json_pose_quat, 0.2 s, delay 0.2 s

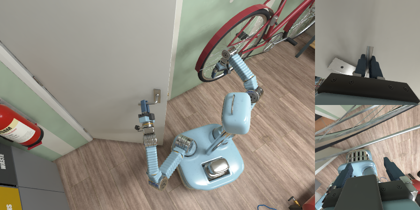R 424 -202 839, 0 0 -100, 0 -100 0, 94. L 268 430 997, 96 -15 22, -10 56 82, 16. Camera -255 522 1891, 47 -16 -87, -31 -95 0
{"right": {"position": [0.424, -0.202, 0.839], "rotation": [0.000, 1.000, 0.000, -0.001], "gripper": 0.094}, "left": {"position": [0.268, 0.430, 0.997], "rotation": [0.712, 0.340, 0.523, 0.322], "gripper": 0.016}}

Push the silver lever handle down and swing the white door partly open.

{"right": {"rotation": [0.000, 1.000, 0.000, 0.000]}, "left": {"position": [0.180, 0.483, 0.992], "rotation": [0.731, 0.394, 0.489, 0.268], "gripper": 0.001}}
